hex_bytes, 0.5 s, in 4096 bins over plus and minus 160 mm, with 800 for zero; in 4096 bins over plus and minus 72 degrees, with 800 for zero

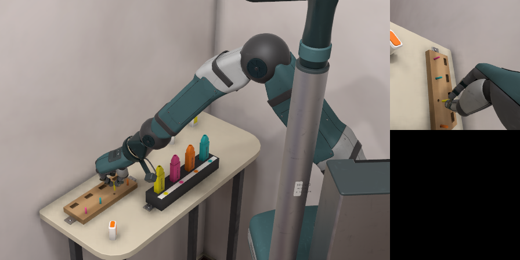R -176 1027 1269, 0 94 35, -100 0 1, 0, tips 15 38 124, 16 54 125, 6 44 69. Base. Camera 1083, 2 56 83, 100 -3 0

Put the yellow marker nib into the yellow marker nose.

71B5C75A97F580184DFFF800800800800800800800800800800800800
